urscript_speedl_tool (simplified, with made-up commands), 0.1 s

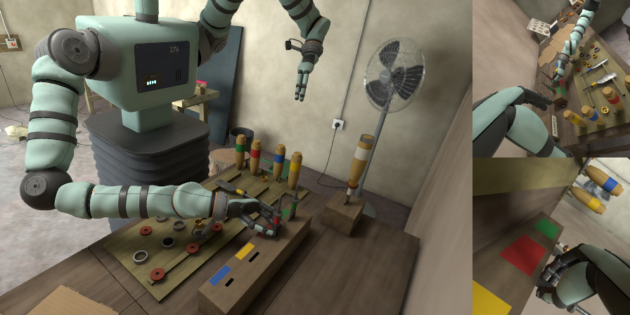R 104 419 441, 77 22 -60, 62 -5 78, 8, tips 13 28 104, 20 49 105, 5 49 105. L 209 213 817, 0 100 0, 25 0 97, 81, tips 13 10 103, 20 -89 104, 5 -89 105. Base. Camera 491, 2 48 88, 100 -5 0

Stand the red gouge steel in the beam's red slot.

right: speedl(in_tool([0.000, 0.000, 0.000, 0.00, 0.00, 0.00]), a=5)
right: rq_move(255)
right: set_thumb([0.000, 0.000, 0.000])
right: set_index([0.000, 0.000, 0.000])
right: set_middle([0.000, 0.000, 0.000])
left: speedl(in_tool([0.000, 0.000, 0.000, 0.00, 0.00, 0.00]), a=5)
left: rq_move(0)
left: set_thumb([0.000, 0.000, 0.000])
left: set_index([0.000, 0.000, 0.000])
left: set_middle([0.000, 0.000, 0.000])
set_base([0.000, 0.000, 0.00])
